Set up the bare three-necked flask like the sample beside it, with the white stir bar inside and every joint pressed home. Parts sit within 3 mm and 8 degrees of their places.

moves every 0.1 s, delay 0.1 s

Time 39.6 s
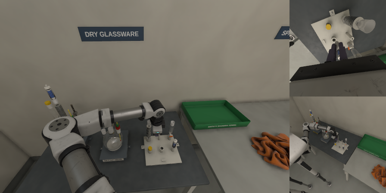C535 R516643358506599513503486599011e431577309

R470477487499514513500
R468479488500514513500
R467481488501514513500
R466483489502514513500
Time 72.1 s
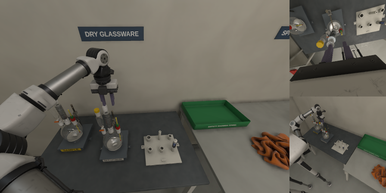C535 R456590362500600501600500508032e418557282

R551521501
R551524501
R551525500500500500512
R550526500
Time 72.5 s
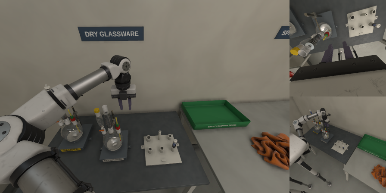C535 R477598362500600501600500508032e423558291

R549526500e517502525
R549527499
R549527499
R548528499
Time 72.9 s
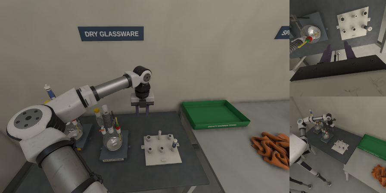C535 R499609362500600500600500508044e430560302

R547529499
R547530498
R547531497
R546532496
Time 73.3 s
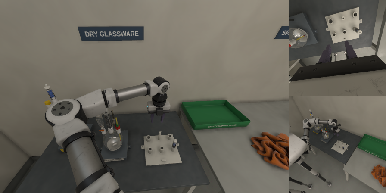C535 R519622361500600500600500508044e441564315

R544534496
R542536496
R537540495
R529545494
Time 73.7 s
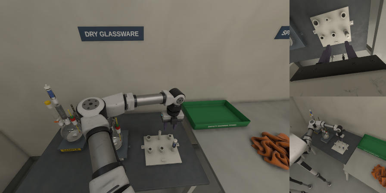C535 R538636359500600500600500508044e454570325

R520549494
R511550496
R505544498
R501534500
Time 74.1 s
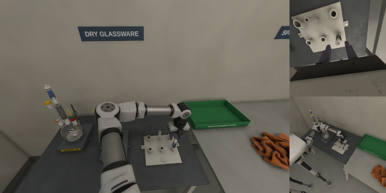C535 R548657357500600500600500508044e462580331

R500522500
R500511500
R500504500
hold
